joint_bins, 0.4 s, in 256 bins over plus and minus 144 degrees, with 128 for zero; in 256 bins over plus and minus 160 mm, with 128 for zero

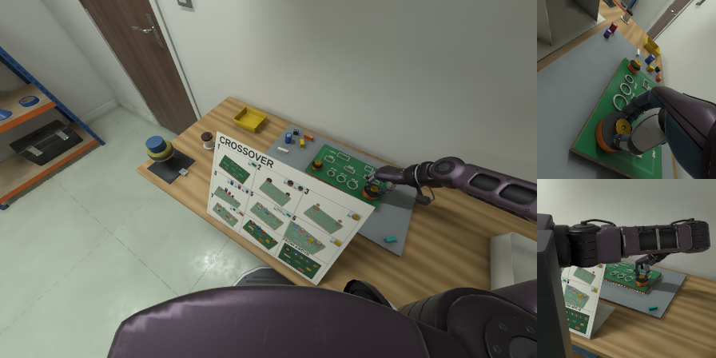R joints 79 81 -110 93 123 -33 -60, 421 -365 69, -1 0 -100, 69 72 -1, 18, tips 12 24 104, 20 54 106, 6 55 105, -8 34 50, -18 33 45. Torso joints 698. Base. Camera 120 -3 605, 54 0 -84, 0 -100 0

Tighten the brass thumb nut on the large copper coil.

129 131 125 137 85 134 185 12 128 125 130 128 131 129 128 130 128 128 129 127 128 129 127 128 128 128 128
